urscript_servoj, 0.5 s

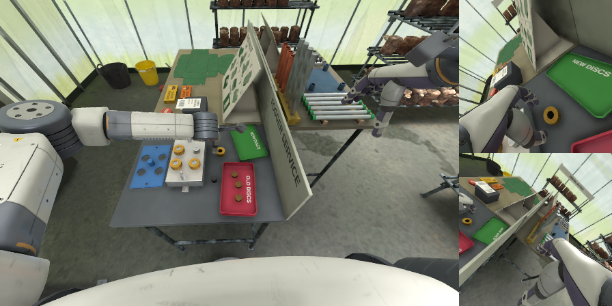R joints 98 89 -63 132 -92 89 -137, 398 -345 311, 0 0 -100, 100 0 0, 96, tips 15 -12 123, 21 106 124, 4 106 125, -13 107 122, -28 104 102. L joints 87 21 -103 102 46 -74 91, 557 6 56, -1 0 -100, -100 3 1, 53, tips 15 -13 124, 24 -81 125, 6 -81 125, -10 -41 64, -22 -40 58. Torso joints 632. Base. Head -6 52. Camera 125 -8 556, 61 -6 -79, -10 -99 0
servoj([1.7038, 1.5530, -1.0968, 2.3125, -1.6038, 1.5495, -2.3844]) # right
rq_move(0) # right
set_thumb([0.015, -0.012, 0.123]) # right
set_index([0.021, 0.106, 0.124]) # right
set_middle([0.004, 0.106, 0.125]) # right
set_ring([-0.013, 0.107, 0.122]) # right
set_little([-0.028, 0.104, 0.102]) # right
servoj([1.5119, 0.3689, -1.8037, 1.7889, 0.7996, -1.2878, 1.5900]) # left
rq_move(114) # left
set_thumb([0.015, -0.013, 0.124]) # left
set_index([0.024, -0.081, 0.125]) # left
set_middle([0.006, -0.081, 0.125]) # left
set_ring([-0.010, -0.041, 0.064]) # left
set_little([-0.022, -0.040, 0.058]) # left
set_torso([0.632])
set_base([0.000, 0.000, 0.0000])
set_head([-0.1022, 0.9092])

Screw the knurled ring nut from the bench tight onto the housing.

servoj([1.7031, 1.5555, -1.0972, 2.3122, -1.6030, 1.5463, -2.3861]) # right
servoj([1.4640, 0.2496, -1.7992, 1.6901, 0.7799, -1.4203, 1.7697]) # left
set_ring([-0.010, -0.040, 0.066]) # left
set_little([-0.021, -0.039, 0.060]) # left
set_base([0.000, 0.000, -0.0003])
